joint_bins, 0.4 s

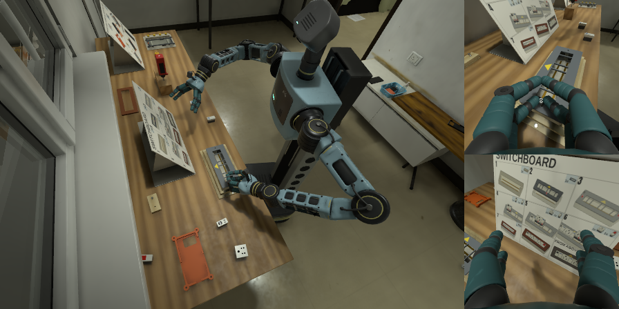R joints 32 63 -37 123 68 -43 92, 521 -139 199, 59 60 -53, 71 -70 0, 112, tips 19 -66 131, 19 66 131, -19 66 131, -19 -66 131. L joints 84 112 -130 139 149 -11 -12, 334 222 92, 58 -66 -48, -76 -65 -1, 0, tips 19 6 131, 19 -7 130, -19 -11 131, -19 10 132. Torso joints 637. Base. Camera 462 680 933, -15 -56 -81, -99 13 9

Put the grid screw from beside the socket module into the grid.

128 128 128 128 128 128 128 255 128 128 128 128 128 128 128 128 128 128 128 128 123 126 133 128 127 128 132 0 128 128 128 128 128 128 128 128 128 128 128 128 128 128 128 128
